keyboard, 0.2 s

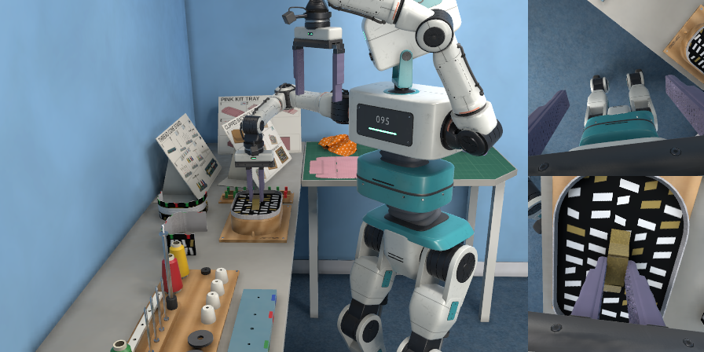R -55 690 1716, 0 100 0, -99 0 10, 24. L 129 267 1371, 0 100 0, -62 0 79, 128. Base. Camera 790, -1 34 94, 100 4 0

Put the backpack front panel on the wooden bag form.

R> z20
